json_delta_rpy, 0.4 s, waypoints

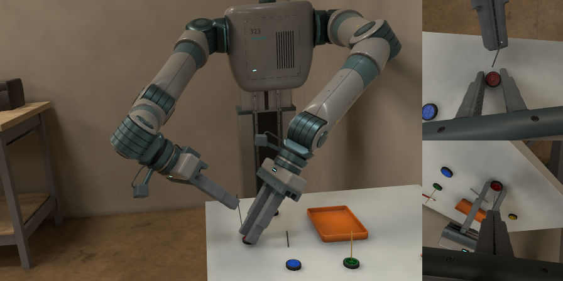R 731 -208 96, -20 71 -68, -86 -46 -23, 1. L 735 -174 19, 15 -55 -82, -97 -26 0, 29. Camera 1529 -245 458, -96 0 -27, 3 100 -8

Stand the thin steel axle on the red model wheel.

{"right": {"position": {"x": 12.2, "y": 20.7, "z": -18.4}, "rotation": {"roll": -4.9, "pitch": 12.3, "yaw": -13.3}, "grip": 0.00}, "left": {"position": {"x": 0.0, "y": 0.0, "z": -0.1}, "rotation": {"roll": -0.1, "pitch": -0.1, "yaw": 0.0}, "grip": 0.15}}
